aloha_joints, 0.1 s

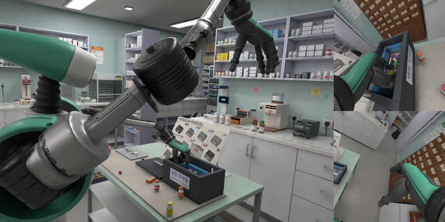R joints 135 16 -81 44 -95 99 -152, 569 -135 556, -1 0 -100, 100 0 -1, 96, tips 15 -12 123, 21 106 124, 4 106 125, -13 107 122, -28 104 102. L joints 83 65 -86 89 113 -42 -33, 568 249 100, 6 -19 -98, -71 69 -17, 6, tips 15 -32 124, 16 -60 126, 7 -45 63, -10 -42 56, -22 -41 51. Torso joints 284. Base. Camera 96 -665 523, 38 91 -15, 93 -38 4
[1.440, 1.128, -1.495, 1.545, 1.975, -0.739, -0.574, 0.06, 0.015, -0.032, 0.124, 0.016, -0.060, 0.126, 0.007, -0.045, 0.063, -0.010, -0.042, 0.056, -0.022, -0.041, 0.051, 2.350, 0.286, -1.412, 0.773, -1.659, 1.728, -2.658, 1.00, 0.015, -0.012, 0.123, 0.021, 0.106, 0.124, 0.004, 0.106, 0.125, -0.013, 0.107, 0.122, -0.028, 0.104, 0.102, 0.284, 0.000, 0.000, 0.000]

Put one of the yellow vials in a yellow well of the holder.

[1.434, 1.134, -1.492, 1.546, 1.979, -0.738, -0.583, 0.00, 0.016, -0.043, 0.121, 0.018, -0.049, 0.121, 0.007, -0.045, 0.063, -0.011, -0.042, 0.056, -0.022, -0.041, 0.051, 2.350, 0.286, -1.412, 0.774, -1.658, 1.729, -2.658, 1.00, 0.015, -0.012, 0.123, 0.021, 0.106, 0.124, 0.004, 0.106, 0.125, -0.013, 0.107, 0.122, -0.028, 0.104, 0.102, 0.284, 0.000, 0.000, 0.000]
